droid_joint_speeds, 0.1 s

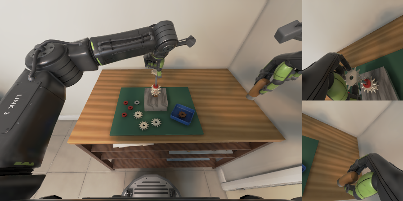R joints 134 82 -98 129 -98 100 -114, 370 -360 1110, 0 1 -100, 91 -41 0, 20, tips 17 28 125, 24 65 126, 6 60 124, -10 43 56, -22 42 51. L joints 99 7 -86 81 61 -95 86, 553 -29 1032, 0 1 -100, -97 -25 0, 24, tips 16 -20 107, 16 -74 107, 6 -45 63, -10 -43 56, -22 -42 51. Torso joints 384. Base. Head 0 49. Camera 101 -3 1350, 66 0 -75, 0 -100 0

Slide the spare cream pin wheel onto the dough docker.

[0.00, 0.00, 0.00, 0.00, 0.00, 0.00, 0.00, 0.96, 0.000, 0.000, 0.000, 0.000, 0.000, 0.000, 0.002, 0.012, 0.012, 0.000, 0.000, 0.000, 0.000, 0.000, 0.000, -0.10, 0.01, -0.05, 0.04, -0.08, 0.05, 0.07, 0.91, 0.000, 0.000, 0.000, 0.000, 0.000, 0.000, 0.000, 0.000, 0.000, 0.000, 0.000, 0.000, 0.000, 0.000, 0.000, 0.000, 0.000, 0.000, 0.00, 0.00, 0.00]
